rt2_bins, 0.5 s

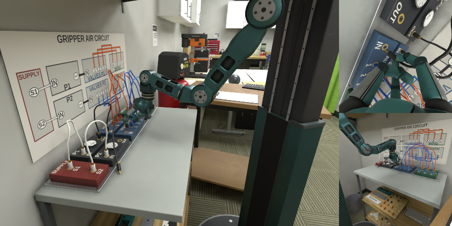R 501 -333 958, 66 -21 -72, 66 -30 69, 18, tips 0 30 106, 10 6 150, -10 6 151. Base. Camera 588 579 1350, -29 -89 -36, -95 31 0

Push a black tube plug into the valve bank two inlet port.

0 127 128 119 120 118 131 250 128 128 128 128 128 128 128 128 128 128 128 128
